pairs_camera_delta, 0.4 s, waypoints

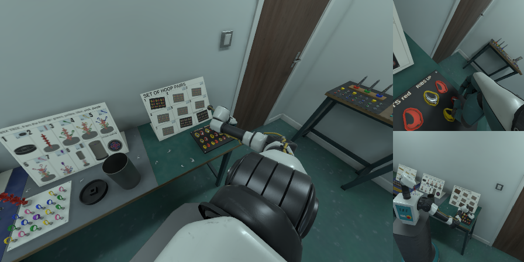R 199 -17 885, 0 67 74, 76 -48 44, 5, tips 18 33 107, 18 62 108, 6 44 74, -10 40 66, -21 39 59. Base. Head -48 47. Camera 664, 0 -68 -74

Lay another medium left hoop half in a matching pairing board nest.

position x=-100 y=+22 z=-48 rotation rx=-0.2 ry=-17.2 rz=-19.0 grip=+1 thumb thumb_x=-1 thumb_y=+0 thumb_z=-1 index index_x=+0 index_y=+0 index_z=+0 middle middle_x=+0 middle_y=+0 middle_z=+0 ring ring_x=+0 ring_y=+0 ring_z=+0 little little_x=+1 little_y=+0 little_z=+0 | base forward=+0 left=+0 turn_left=+0.0
